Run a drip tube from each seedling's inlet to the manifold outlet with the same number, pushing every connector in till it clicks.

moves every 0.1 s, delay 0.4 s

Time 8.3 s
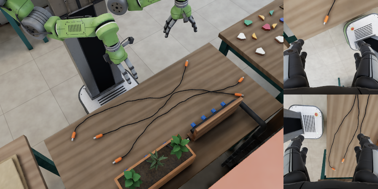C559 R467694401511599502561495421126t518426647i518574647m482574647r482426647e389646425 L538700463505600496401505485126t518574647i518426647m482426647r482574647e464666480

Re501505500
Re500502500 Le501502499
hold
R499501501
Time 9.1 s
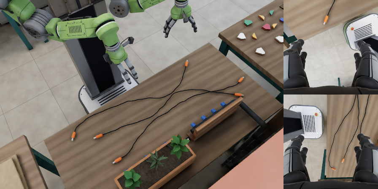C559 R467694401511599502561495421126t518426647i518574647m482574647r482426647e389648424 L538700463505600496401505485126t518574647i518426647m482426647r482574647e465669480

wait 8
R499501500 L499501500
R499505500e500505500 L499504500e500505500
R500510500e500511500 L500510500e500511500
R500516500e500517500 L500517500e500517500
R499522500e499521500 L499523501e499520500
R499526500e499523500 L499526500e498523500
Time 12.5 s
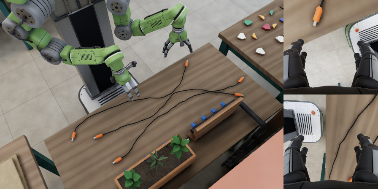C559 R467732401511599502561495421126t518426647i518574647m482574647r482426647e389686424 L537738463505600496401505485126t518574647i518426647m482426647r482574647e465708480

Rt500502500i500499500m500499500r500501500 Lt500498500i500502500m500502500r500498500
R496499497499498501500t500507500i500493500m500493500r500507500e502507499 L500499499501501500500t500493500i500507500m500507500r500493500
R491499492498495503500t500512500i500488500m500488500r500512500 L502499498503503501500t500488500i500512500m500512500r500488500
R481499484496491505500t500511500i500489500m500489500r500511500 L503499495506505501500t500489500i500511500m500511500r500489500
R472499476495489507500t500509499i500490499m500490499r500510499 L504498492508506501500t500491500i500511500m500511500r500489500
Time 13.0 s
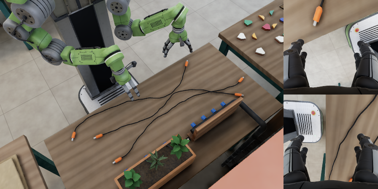C559 R467733401511599503561495421126t518426647i518574647m482574647r482426647e389687424 L537738463505600496401505485126t518574647i518426647m482426647r482574647e465708480

R464499470494488508500t500506500i500489500m500489500r500511500 L505498490509507501500t500494500i500511500m500511500r500489500
R458499465493487508500t500505500i500489500m500489500r500511500 L507498488509507500500t500495500i500511500m500511500r500489500
R455499463492487508500t500505500i500488500m500488500r500512500 L507498487509507500500t500495500i500511500m500511500r500489500
R454499463492487508500t500506500i500489498m500489498r500511498e494510512 L507498487508507500500t500494499i500511497m500511497r500489497
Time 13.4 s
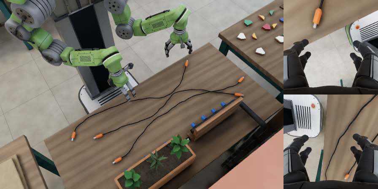C559 R462732396506600499568495427107t518439647i518562647m482562647r482438647e389689425 L539738462504600502400504491107t518562647i518438647m482438647r482562647e468706480

R454499463492487507500t500507500i500489493m500489493r500511493e496513512 L507499487508507500500t500493499i500511493m500511493r500489493
R455499463491487507500t500508500i500488487m500488487r500512487e498514513 L507499487509507499500t500492500i500512488m500512488r500488488
R455499463491486507500t500509498i500488486m500488486r500512486e500515513 L507498486509507499500t500491497i500512486m500512486r500488486e511488492
R455499463491486506500t500509494i500489490m500489490r500511490 L507498486508507499500t500491494i500511490m500511490r500489490e511486491
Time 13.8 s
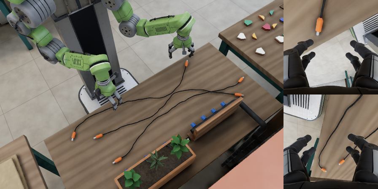C559 R444732380497599489581497442087t518446647i518548647m482548647r482452647e386690428 L542738457503599515400503502088t518555647i518451647m482451647r482549647e474702479

R455501463490487505500t500509490i500496495m500496495r500504495e503508507 L506498487508507499500t500491491i500504495m500504495r500496495e510489491
R456505464489487505500t500510488i500497499m500497499r500503499e507510514 L506499487508507499500t500490489i500503499m500503499r500497499e510491490
R461508469489487504500t500511490i500497500m500497500r500503500e503506509 L506498488508508498500t500488490i500503500m500503500r500497500e509491490
R469510475489487504500t500510493e504502509 L505499490509508498500t500490493e507492491
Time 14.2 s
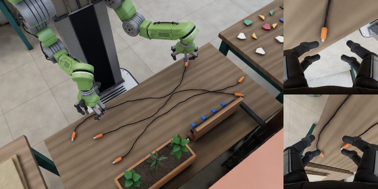C559 R425731363492597477592498460061t518456646i518533633m482533633r482467633e385696434 L545737452505596528401502513061t518544645i518467634m482467634r482533634e479698476

R478509483490488503500t500505501i500493497m500493497r500507497 L504498493507506498500t500496501i500507497m500507497r500493497
R487507491492491502500t500494504i500499500m500499500r500501500 L502499496505504499500t500507504i500501500m500501500r500499500
R494504496495495502500t500498499 Lt500502499
Rt500501496 Lt500499496
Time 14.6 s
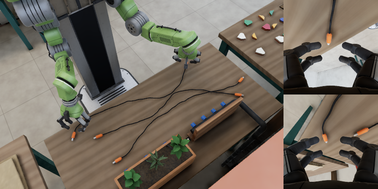C559 R409734348493592462598499479043t518469633i518528631m482528631r482472631e388700439 L548736447510591540403501524042t518530632i518472631m482472631r482528631e484693472

Rt500504496 L500500500500501500500t500496496
Ri500501500m500501500r500499500
Rt500504500i500498500m500498500r500502500 Lt500496500i500502500m500502500r500498500
R499503499t500506500i500495500m500495500r500505500 L500503503t500494500i500505500m500505500r500495500
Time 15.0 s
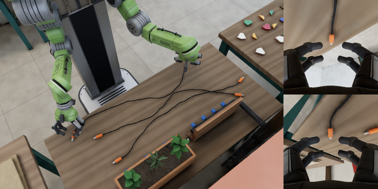C559 R404736344495589454600500490041t518469633i518526630m482526630r482474630e389700445 L549736445513588545404500529041t518532633i518474630m482474630r482526630e485692469

R499508498 L500508505t500494500i500505500m500505500r500495500
R499514497500501500500t500504500i500495500m500495500r500505500 L501514506t500496500i500505500m500505500r500495500
R500519496t500503500i500496500m500496500r500504500 L502519506500500499500t500497500i500505500m500505500r500495500
R500518496 L501518505r500497500
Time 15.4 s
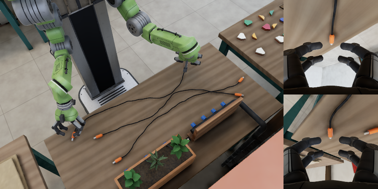C559 R404736344495588453600500490036t518473630i518526631m482526631r482474631e389700445 L550736445514588545404500530037t518527630i518474631m482474631r482525631e485692469

R499515498t500503500i500498500m500498500r500502500 L500515504t500497500i500502500m500502500r500498500
R499510499t500499500i500498499m500498499r500502499e500505501 L500510503499501500500t500501500i500502499m500502499r500498499e499503502
R500506500t500505497i500490495m500490495r500510495 L500506502t500496498i500509496m500509496r500491496
Rt500510495i500483491m500482490r500518490 Lt500492496i500514493m500515492r500485492
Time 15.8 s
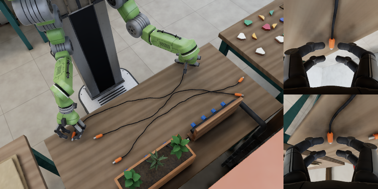C559 R404743342495588454599500489025t518479631i518520631m482520631r482480631e389701445 L550743447514588545404500530025t518522630i518481631m482481631r482519631e485695470

Rt500512494i500482490m500481489r500519489 L499504501501500500500t500490497i500515493m500515492r500485492
Rt500508498i500489495m500489495r500511495 Lt500501503i500493503m500493503r500507503
Rt500504501i500494500m500498502r500502502 Lt500503505i500490505
Rt500500502i500500502m500504504r500497504 Lt500503505i500488505
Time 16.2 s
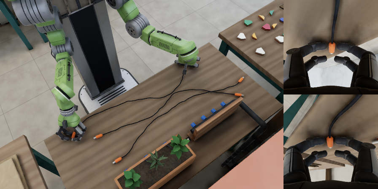C559 R404746341495588453599500489016t518482628i518514628m482514628r482486628e389703444 L550746448515589544405501530017t518519628i518486628m482486629r482514629e484697471

Rt500497503i500504504m500508505r500492505 Lt500503505i500490505
Ri500504503 Lt500504505i500491504
R500500500 L501500500500500500500
L501501500i500493504
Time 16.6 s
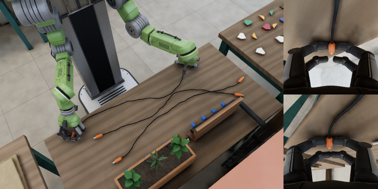C559 R404746341495588453599500489009t518485628i518510627m482507626r482493626e389703444 L550746448515589544405501530015t518516628i518486628m482485629r482515629e484697471

Lt500504503
Ri500503501m500501500r500499500 Li500497502
Ri500505501m500503500r500497500 Li500498502
Rt500502501i500497500m500495499r500505499 L499503501t500498501i500501501m500502500r500498500
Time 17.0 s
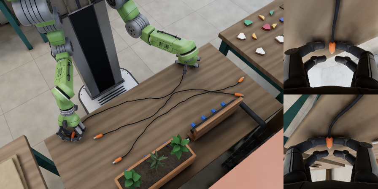C559 R404746341495588454599500489013t518483629i518512629m482514630r482486630e389703444 L551746448515589543405501530023t518518631i518479631m482482630r482518630e484697471

R501501501t500510496i500485493m500483491r500517491 L498504501502500501500t500496500i500505500m500505501r500495501
R502501502t500517491i500474484m500473482r500527482 L496505501t500495499i500506499
Rt500519488i500473479m500473479r500527479 L497505501502500501500m500505500r500495500
Ri500474480m500478483r500522483 Lt500497500i500505500m500506500r500494500
Rt500521487i500472479m500477484r500523484 Li500504501m500506500r500494500
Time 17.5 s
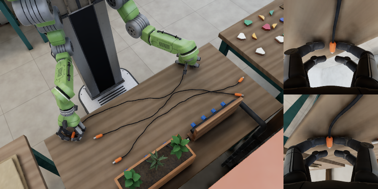C559 R404746341495588454599500489015t518483629i518514629m482515630r482485630e389703444 L551745448515589543405501530024t518519631i518479631m482482630r482518630e484697471

Rr500523483 Lt500498501i500504501m500505500r500495500
Ri500471478m500477483 Lt500503501i500499501m500506500r500494500
Ri500471477r500523481 Lt500498499i500505498m500506496r500494496
L499503501t500490494i500517491m500516488r500484488
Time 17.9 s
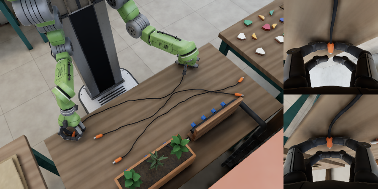C559 R404746342495588453599500489008t518486629i518510629m482505626r482494626e389702444 L550746448514588545405500530013t518514630i518484630m482488631r482512631e484697471

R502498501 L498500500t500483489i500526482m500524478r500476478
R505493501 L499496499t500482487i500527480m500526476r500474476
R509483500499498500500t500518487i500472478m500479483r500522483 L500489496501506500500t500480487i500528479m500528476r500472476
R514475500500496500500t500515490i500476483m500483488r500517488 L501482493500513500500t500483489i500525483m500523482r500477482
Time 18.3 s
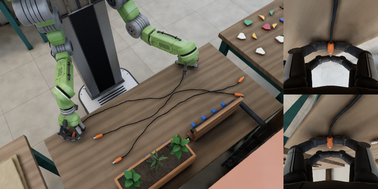C559 R404746342495588453599500489008t518487630i518511630m482505627r482494628e389702444 L550746448514588545405500530011t518513629i518486629m482494631r482507631e484697471

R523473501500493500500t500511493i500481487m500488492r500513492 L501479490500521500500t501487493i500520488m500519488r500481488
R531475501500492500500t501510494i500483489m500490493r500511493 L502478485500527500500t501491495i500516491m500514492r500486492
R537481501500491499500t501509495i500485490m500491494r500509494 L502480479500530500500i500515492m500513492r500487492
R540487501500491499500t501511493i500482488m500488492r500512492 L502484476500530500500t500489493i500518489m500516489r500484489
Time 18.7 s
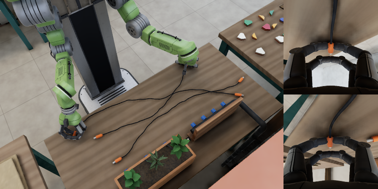C559 R407743342495588453600500490008t518487630i518511630m482505627r482494628e388702444 L550744447515588545406499534008t518512629i518488629m482495629r482505628e484696471

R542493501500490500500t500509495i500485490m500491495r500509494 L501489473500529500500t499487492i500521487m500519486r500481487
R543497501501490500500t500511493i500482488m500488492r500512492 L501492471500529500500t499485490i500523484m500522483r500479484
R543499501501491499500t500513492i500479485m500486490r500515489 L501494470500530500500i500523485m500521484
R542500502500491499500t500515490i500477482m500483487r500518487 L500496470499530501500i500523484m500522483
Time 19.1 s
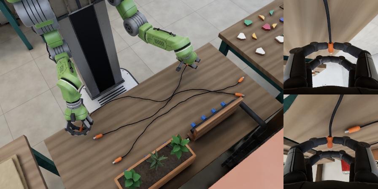C559 R419732343500588453600500502007t518487630i518510630m482505628r482494628e387702438 L552735440531588536425499566008t519511630i518487630m482495630r482505629e481695473

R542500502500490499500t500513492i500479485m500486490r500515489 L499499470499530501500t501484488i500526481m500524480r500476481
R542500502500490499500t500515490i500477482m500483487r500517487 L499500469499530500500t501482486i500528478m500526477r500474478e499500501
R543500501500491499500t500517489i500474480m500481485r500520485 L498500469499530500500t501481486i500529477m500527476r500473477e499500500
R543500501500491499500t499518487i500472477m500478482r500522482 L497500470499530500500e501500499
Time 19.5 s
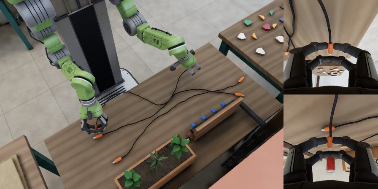C559 R438731343506588454599501515007t519487630i518510630m482505628r482494628e389702429 L553731427543588520460499592007t518511630i518487630m482495629r482505629e480695473

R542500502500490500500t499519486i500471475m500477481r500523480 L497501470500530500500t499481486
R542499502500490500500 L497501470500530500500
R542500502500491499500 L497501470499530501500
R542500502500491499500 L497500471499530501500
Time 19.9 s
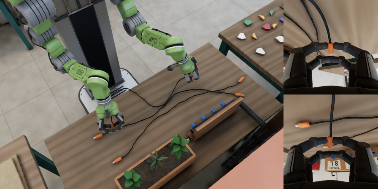C559 R457731344513588455596501529007t519487630i518510630m482505627r482494628e396702422 L553731413547588499504499600007t519511629i518488630m482495629r482505629e480696473

R542500502500490499500 L496500471499530500500
R541499502500491499500 L496500472499529500500
R535499502500493499500 L496500476499523501500
R528499502500494500500 L497500481500517501500
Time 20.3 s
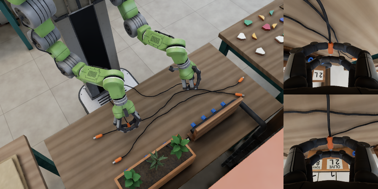C559 R476731346519588457591501542007t517487629i518510630m482505627r482494628e405702415 L552732399541589479547499588007t518511630i518488630m482495629r482505629e482696471

R519500501t501518488i500473478m500479483r500522483 L498500487500509500500t500483487i500527479m500526478r500475479
R511499501t501514491i499477483m500483488r500517487 L499499493t500486490i500523484m500522484r500479484
R504499501t501511494i499482488m500488492r500512492 L498499497t500490493i500518489m500517489r500484489
R500499501500500499500t501508495i499485490m500491494r500509494 Lt501492495i500515492m500514492r500487492
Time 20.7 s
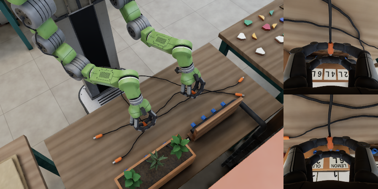C559 R493731347524588460585501553007t517487629i518510630m482505627r482494628e415700410 L551732386529589464578500562007t518511630i518488630m482495629r482505629e486696466

Ri499485490m500491495
Ri499485490 L500499501m500514491
hold
hold
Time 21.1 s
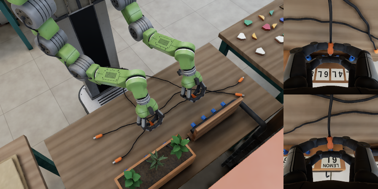C559 R500731347525588461583501555007t518487630i518510630m482505628r482494628e419698408 L551732382526589462583499556007t518511630i518488630m482495630r482505629e487695464

hold
L499498501
hold
L499499501
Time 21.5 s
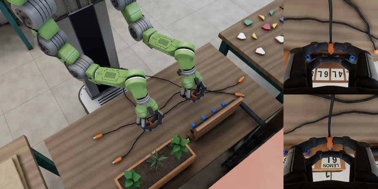C559 R500731347526588461583500555008t518486630i518510630m482505628r482494628e419698409 L551732382526589462583500556008t519512630i518488630m482495630r482505630e487695464

hold
R499499500
R501500498 L499500496
R506502494 L499501489
R512505487 L500503480499501500500
R517508481 L502505472
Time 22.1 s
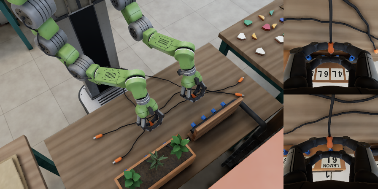C559 R499731347526588461583500555008t518486630i518510630m482505628r482494628e419698409 L551732382526589462583500556008t519512630i518488630m482495630r482505630e487695464

R516507481t500510495i499484489m500490494r500511493 L503506472t500490494i500516490m500515490r500485490
R511504485t500512493i499481486m500487491r500514491 L504505480t500488492i500519487m500518487r500483487
R506501492500500499500t500514491i499478483m500484488r500516488 L503502490t499486490i500522485m500521484r500480485
Rt500514492i499479484m500485489r500516489 L501500497t499486491i501521486m500520485
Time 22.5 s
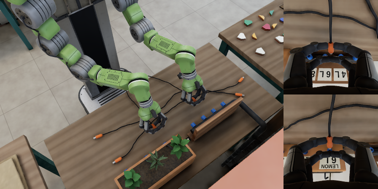C559 R503733343526588461583500555008t518486630i518510630m482505628r482494628e422697407 L551733376526589461583500555008t519512630i518488630m482495630r482505630e489695461

R499499500t500510495i499484489m500490494r500511493 Lt500490494i501516490m500515490r500486490
R499499500t500509496i499485490m500491495r500509495 Lt501491495i501514491m500514491r500487491
Ri499485489r500509494
Rt500509495i499485490
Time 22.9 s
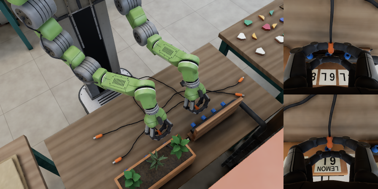C559 R508735338526588461583500555007t518487630i518510630m482505628r482494628e427695402 L553735368526589461583500555007t518511630i518488630m482495630r482505629e493694454

L499499500
R499501499 L498500499
R498503497500499500500 L498501497500501500500
R498504494 L498502495
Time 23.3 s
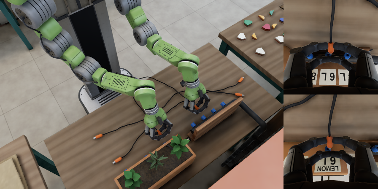C559 R508735338526588461583500555008t518486630i518510630m482505628r482494628e427695402 L553735368526588461583500555008t519511630i518488630m482495630r482505630e493694454

R499504493500499500500 L499502494499501499500
R500503494 L500502495
R501502495 L500500495
R501501495 L501499496
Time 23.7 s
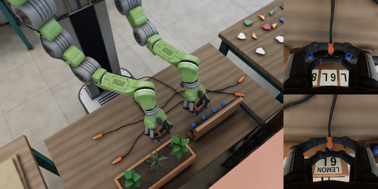C559 R508736337526588461583500556008t518486630i518510630m482505628r482494628e427695402 L553736367525588461584500554008t519511630i518488630m482495630r482505630e493694454

R501500496 L502500496
R502500496 L502500496
R502499496 L502500496
R502498496t500510494i499484488m500490493r500511493 L502499496
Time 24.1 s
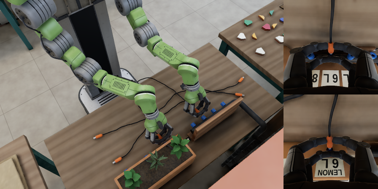C559 R509738334526588462582500557008t518486630i518510630m482505628r482494628e428695400 L553737364526588460584500554008t519511630i518488630m482495630r482505630e494694453

R502497495499500500500t500512493i499481486m500487492r500514491 L503497495
R503495494496500498500t500514491i499478483m500484489r500516488 L503496495
R504493493494500495500t500516490i499476481m500482487r500519486 L504495494t499489493i501518489m500517488r500484489
R505492491491500494500t500518488i499473478m500480484r500521483 L506495491499500499500t499487491i501521486m500519485r500481486
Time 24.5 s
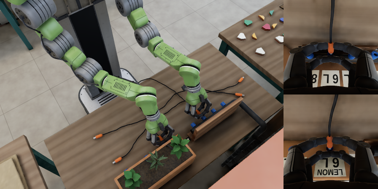C559 R510738332527588461582500557008t518486630i518510630m482505627r482494628e430694399 L555737362526588460584500554008t519511630i518488630m482495630r482505629e495693451

R506492490490500493500t500520486i499471474m500477481r500524480 L507496489498500499500t500485490i501523484m500522483r500479483
R507492488490500493500i499471475 L507494488t500483488i501526481m500524480r500476480
R508492486491500493500t500520485i500471476 L508494486498500498500t500481487i500528479m500526477r500474478
R507494488t499520485 L508496487t500481485i500529477m500527475r500473476
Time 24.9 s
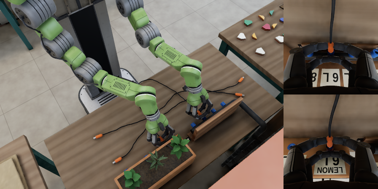C559 R511737331530585457582500557008t519487630i518510630m482505627r482494628e429694400 L556736361525588460584500554008t518511630i518487630m482495630r482505629e496692449

R506494489497500497500 L506494490i500529478m500527476
R503496495 L503495495
R500497499 L500497500
R500497500 L499497500
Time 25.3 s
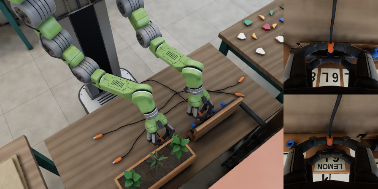C559 R512736329536577447582501557008t520486629i518511630m482505627r482494628e426697403 L557737360526588459584501554008t518511630i518487629m482495630r482505629e497692447

hold
hold
Rt501521486i500472478m500478482r500522482 Lt499482487i500528479m500526477r500474478
R500498498t501510494i500485491m500488492r500512492 L500498499t500491495i500515492m500515491r500486491
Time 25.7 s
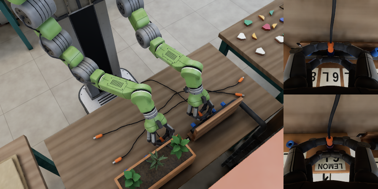C559 R511736329537576447582500557009t517485630i518510630m482505627r482494628e424698404 L557736360526587458584500554008t519511629i518487630m482495630r482505629e497692448

R500499499t500499500i500499500m500499500r500501500 L500499499t501500500i500501500m500501500r500499500
R500500499i500501500m500501500r500499500 Lt501501500i500499500m500499500r500501500
Rt499497501m500502500 L500499499t500502500i500499500m500499500r500501500
R499499500t500497501i500502500m500502499r500498499 L499499500t500502499i500498499m500499499r500501499
R498498501t500496500i500503500m500503500r500497500 L499498502t500503499i500497499m500498499r500502499
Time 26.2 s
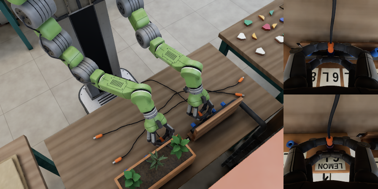C559 R511736330537576446582500557009t517486630i518510630m482505627r482494628e424699404 L556736360526587458584500554008t518511630i518488630m482495630r482505629e496693449

R497495504t501490501i500513500m500514501r500486501 L497495504t500509501i500490500m500487500r500512500
R495491507500501500500t501489501i500517500m500517502r500483502 L496491507500499500500t499514501i500486501m500482501r500518501
R487487511501506500500t501492501i500512500m500515502r500485502 L498486515500494500500t499511501i500489501m500483501r500517501
R478485513501513501500t501498500 L503482522501487501500t499505500i500495500
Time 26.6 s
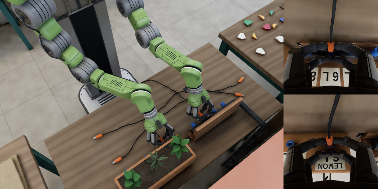C559 R511736330537576446582500557013t517483631i518512630m482507628r482493628e423699404 L556736360527587458584500554012t519514630i518486630m482493630r482507630e496693449

R468487512502521501500t500501500m500504501r500496501 L515484528502479502500i500499500
R460491510503527501500t500502499m500502501e495502506 L527488531503473502500
R455495507504530501500e496503504 L534493530503470502500e510491495
R453498504504531501500 L537497528502469503500
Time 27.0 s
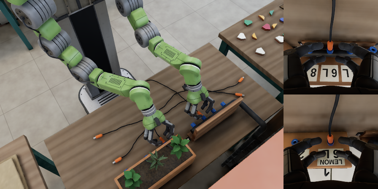C559 R509732332535576445584500554038t518472632i518526630m482522629r482478630e422699406 L556733363528587459582500557036t519526630i518474630m482478631r482522631e495693451

R452500503504531501500i500500501m500501500 L538498528502469503500
R452502504504531501500 L538499528502470503500
R452502504504531500500 L537499527501470503500
R451503505504530500500 L537500526501470503500
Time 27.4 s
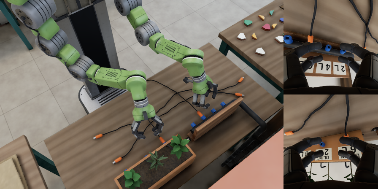C559 R492728336513579440598499521037t518473631i518527630m482526631r482474631e418700409 L566728376538589474556500583038t518527630i518473630m482473631r482526631e496691452

R451503505504530499500 L538503523501470503500
R452505505504531499500 L539505519500470503500
R453508506504531499500 L538509513499470503500
R454509507503531498500 L537512506499471503500
